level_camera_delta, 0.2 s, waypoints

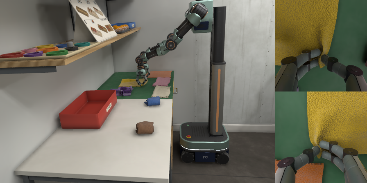R 32 612 2207, 0 100 -7, -100 0 2, 0, tips 0 -10 142, 12 5 145, -12 7 143. L -5 611 1994, 1 100 6, 96 1 -26, 1, tips 0 8 142, 12 -10 145, -12 -11 145. Base. Camera 630, -2 32 95, 100 7 0

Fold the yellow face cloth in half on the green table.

R510440500494504503500t500518491i500482492m500489496 L510450490515497501499t500483491i500516493m500518492 B500500500
